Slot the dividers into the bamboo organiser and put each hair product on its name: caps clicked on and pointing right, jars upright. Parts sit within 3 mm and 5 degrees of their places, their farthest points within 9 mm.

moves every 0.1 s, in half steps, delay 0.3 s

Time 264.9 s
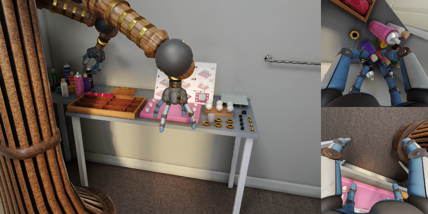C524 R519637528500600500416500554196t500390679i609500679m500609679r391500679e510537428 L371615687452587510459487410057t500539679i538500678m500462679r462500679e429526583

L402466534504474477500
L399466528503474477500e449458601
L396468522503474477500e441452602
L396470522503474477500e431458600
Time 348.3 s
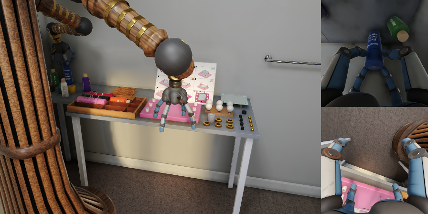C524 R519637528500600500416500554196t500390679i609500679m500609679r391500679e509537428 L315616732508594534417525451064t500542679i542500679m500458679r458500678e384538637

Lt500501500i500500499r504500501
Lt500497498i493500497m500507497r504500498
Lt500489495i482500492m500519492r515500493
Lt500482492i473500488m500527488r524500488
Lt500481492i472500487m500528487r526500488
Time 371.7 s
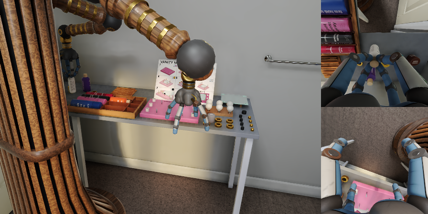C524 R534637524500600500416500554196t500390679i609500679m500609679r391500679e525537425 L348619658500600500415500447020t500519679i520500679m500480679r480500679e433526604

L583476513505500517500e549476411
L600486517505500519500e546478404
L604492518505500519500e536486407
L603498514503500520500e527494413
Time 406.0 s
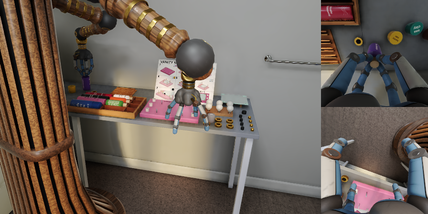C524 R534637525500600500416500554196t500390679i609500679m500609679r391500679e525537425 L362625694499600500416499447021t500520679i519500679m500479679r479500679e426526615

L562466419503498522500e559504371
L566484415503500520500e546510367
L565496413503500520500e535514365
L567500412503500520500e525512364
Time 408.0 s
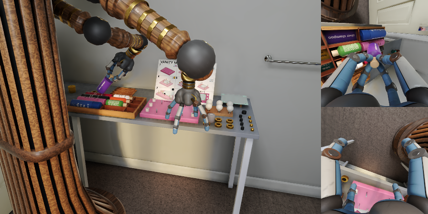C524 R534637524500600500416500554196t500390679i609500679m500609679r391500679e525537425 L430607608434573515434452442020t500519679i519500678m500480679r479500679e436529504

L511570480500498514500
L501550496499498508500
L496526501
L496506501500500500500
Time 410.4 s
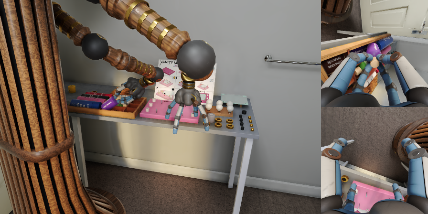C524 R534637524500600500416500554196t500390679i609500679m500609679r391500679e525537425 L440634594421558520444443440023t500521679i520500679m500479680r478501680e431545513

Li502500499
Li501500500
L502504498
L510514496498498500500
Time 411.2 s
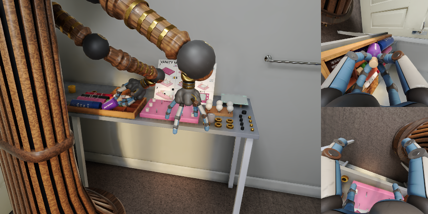C524 R534637524500600500416500554196t500390679i609500679m500609679r391500679e525537425 L442636593420557519444443440029t500524678i524500678m500475679r475501679e432546515

L506516497500498498500
L500508498i497501499
Lm499502500
Li496501498r500499501
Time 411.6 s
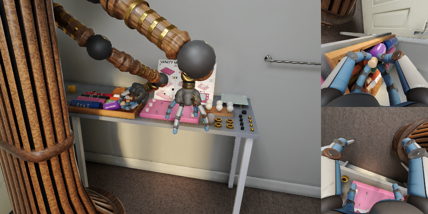C524 R534637524500600500416500554196t500390679i609500679m500609679r391500679e525537425 L446642592420557518445442440030t500524678i525500679m500474679r475501679e433548523

Lt500501500i497500499m500502499r501499500
Lt500496499i491500496m501508496r507499497
Lt500490495i483500491m501517490r516499491
Lt500485492i474500485m500525485r525499486
Lt500486492i474499485m501525485
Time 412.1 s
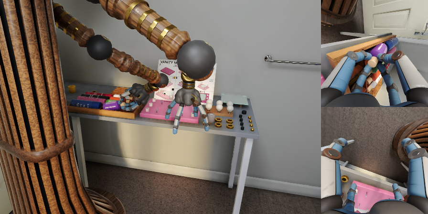C524 R534637524500600500416500554196t500390679i609500679m500609679r391500679e525537425 L447643592420557518445442439030t500524678i525500679m499474680r475501679e433548524

Lm501524486r517500490
L492500501t500490494i478498487m501520488r513499493
L482500503t500493496i482498490m502516491r509499495
L474500504t500492496i481498490m502517491r510500495e498498488
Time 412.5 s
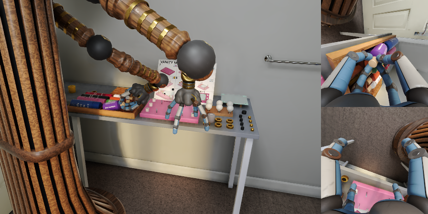C524 R534637524500600500416500554196t500390679i609500679m500609679r391500679e525537425 L446643592420557517446442439022t500519676i523502678m499478677r482501675e433548524

L471500507t500490495i479498488m502520489r513500494
L476500504t500495497i489499494m501510495r507500497
Lt500500499i499500500m500501500r501500500
L494500501t500501500i501500500m500499500r499500500
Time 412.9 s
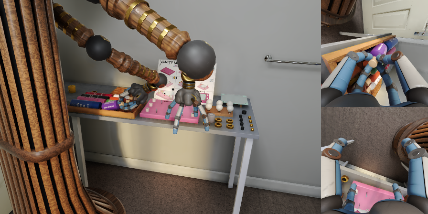C524 R534638524500600500416500554196t500390679i609500679m500609679r391500679e525537425 L445643593420557517446442439022t500519676i523502678m499478678r482501675e433548522

Lt500502500i501500500m500498500r498500500
Lt500502500i501500499m500498499r497500500
Lt500503500i502500499m500498499r497500500
Lt500510501i508499499m500492500r488500502
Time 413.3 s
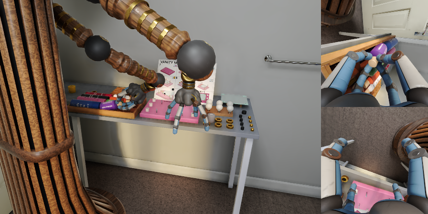C524 R534637524500600500416500554196t500390679i609500679m500609679r391500679e525537425 L442643593420557517445442439024t500521676i524502679m499477678r482501675e432548521

Lt500513502i509499500r488500503
Lt500509502i509499500m500493501
hold
Lt500500501i500499501r498499501
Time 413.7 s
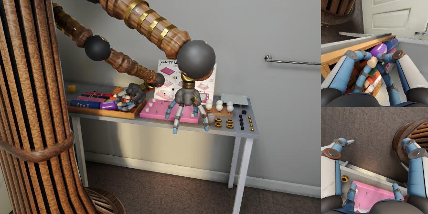C524 R534637524500600500416500554196t500390679i609500679m500609679r391500679e525537425 L441643594420558517445442439030t500523676i527501678m499474678r479501675e432548520

L496498499i498500501m500500501
L494496499i497500500
L494494501
hold
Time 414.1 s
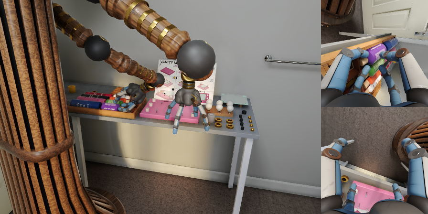C524 R534637524500600500416500554196t500390679i609500679m500609679r391500679e525537425 L441643594420558517445442439048t500534679i536500679m499466679r467500678e432548520

L496496499r499500500
L496496499
hold
hold
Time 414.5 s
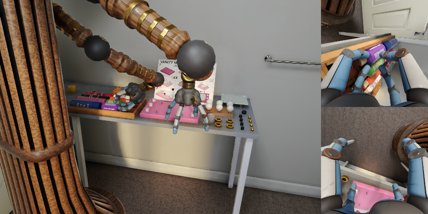C524 R534637524500600500416500554196t500390679i609500679m500609679r391500679e525537425 L441642594420558517445442439048t500534679i534500679m499466679r467500678e432548520

L514496496
L529494493
L536494498
L533498505
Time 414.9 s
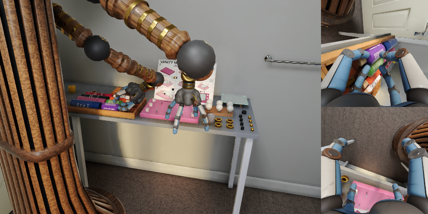C524 R534637524500600500416500554196t500390679i609500679m500609679r391500679e525537425 L441642594420558517445442439048t500534679i534500679m499466679r466500679e432548519

L519506515
L502512524
L491508518
L489502506
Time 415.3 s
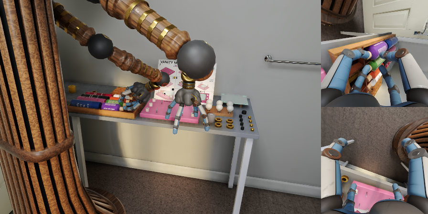C524 R534637524500600500416500554196t500390679i609500679m500609679r391500679e525537425 L448641593420558517445442439048t500534679i534500679m499466679r466500679e434547525

L492500501
L494500501
hold
hold
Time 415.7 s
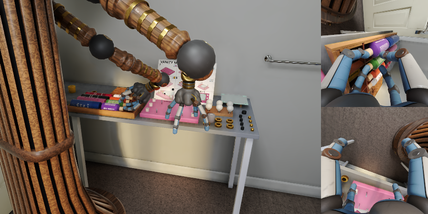C524 R534637524500600500416500554196t500390679i609500679m500609679r391500679e525537425 L448643597420558517445442439048t500534679i534500678m499466679r466500679e434548529

hold
hold
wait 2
L504480497e510486498
L506460499500500498500t500503500i503500500m501497499r497500500e514474486
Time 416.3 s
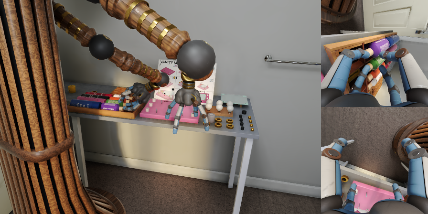C524 R534637524500600500416500554196t500390679i609500679m500609679r391500679e525537425 L448643597420558517445442439048t500534679i534500678m499466679r466500679e434548529

L493442507499500492500t500509500i509500500m501492499r492500500
L469436519496500486500t500512500i512500500m500487500r488500500
L442446533496500485500
L420468547498500484500e494484460
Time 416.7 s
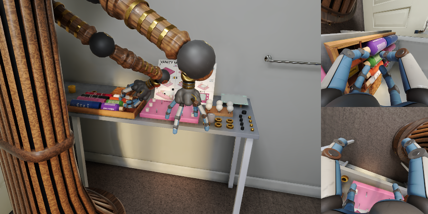C524 R534637524500600500416500554196t500390679i609500679m500609679r391500679e525537425 L449638597421559517444443440051t500535679i535500678m500465679r465500678e436545526

L409486555498500486500m500498500e494492477
L407494555498500486500e496500488
L407500555498502486500e498504498
L407500555498502486500e499506508
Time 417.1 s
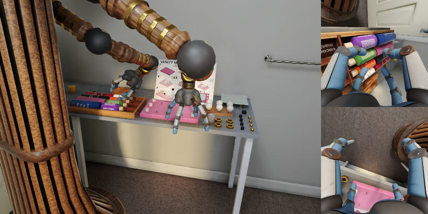C524 R534637524500600500416500554196t500390679i609500679m500609679r391500679e525537425 L435629606429569515438449441073t500546679i546500678m500454679r454500679e435540514

L407500555498500488500e503506518
L407502555498500488500e506508527
L409500555498500486500e510508535
L407500555498500486500e511508543
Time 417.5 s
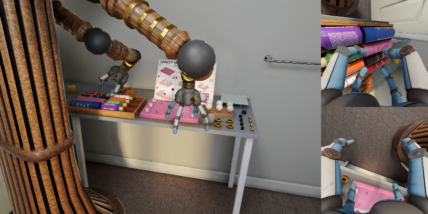C524 R534637524500600500416500554196t500390679i609500679m500609679r391500679e525537425 L416629618437577513432454443073t500546679i546500679m500454679r454500679e435540513

L407500555498500486500
L407500553498500486500
L405502553498500486500
L407502555498500486500
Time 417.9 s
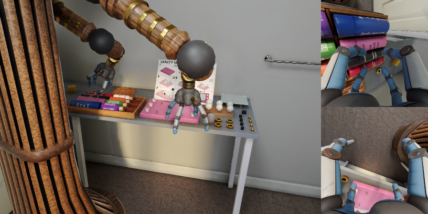C524 R534637524500600500416500554196t500390679i609500679m500609679r391500679e525537425 L396630630446583511428460444073t500546679i546500679m500454679r454500679e437541521

L407500555498500486500e501516585
L407500555500500486500e496518592
L407500553499500484500e489522595
L407500553498500486500e479526600
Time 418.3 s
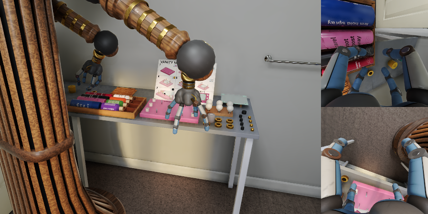C524 R534637524500600500416500554196t500390679i609500679m500609679r391500679e525537425 L379630641454588509424466444073t500546679i546500679m500454679r454500679e438545537

L407502555498500486500e472524606
L407502555498502486500e464524609
L405502553498500486500e457522610
L407502553500500486500e449518611
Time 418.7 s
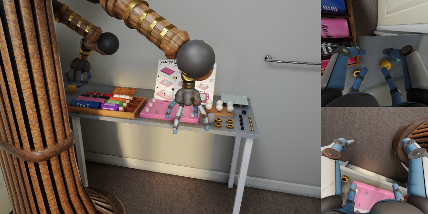C524 R534637524500600500416500554196t500390679i609500679m500609679r391500679e525537425 L359631653463593507421473445073t500546679i546500679m500454679r454500679e435550559

L407502555499500484500e442514610
L407500555500500486500e435508612
L407500553498500486500e428504607
L407502553498500486500e421500604
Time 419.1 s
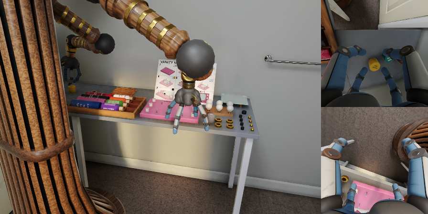C524 R534637524500600500416500554196t500390679i609500679m500609679r391500679e525537425 L337632667475597505418482446073t500546679i546500679m500454679r454500679e426554585

L409504553500500486500e417496600
L411504552500500486500e413490593
L415506552500500486500e408486585
L419512549500500486500e405484578
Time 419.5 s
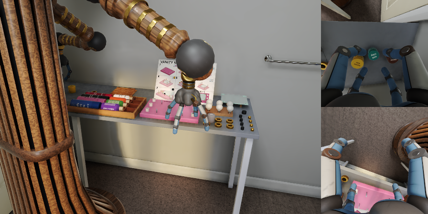C524 R534637524500600500416500554196t500390679i609500679m500609679r391500679e525537425 L317632679486599502417489446073t500546679i546500679m500454679r454500679e409555610

L437520536500500488500
L463524522501500492500
L485518510501500496500
hold
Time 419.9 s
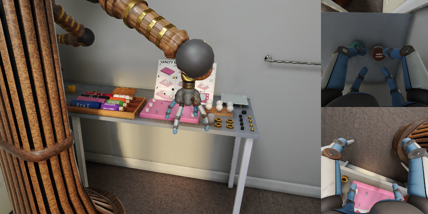C524 R534637524500600500416500554196t500390679i609500679m500609679r391500679e525537425 L299634690497600500416497446073t500546679i546500679m500454679r454500679e388553629

hold
hold
hold
hold
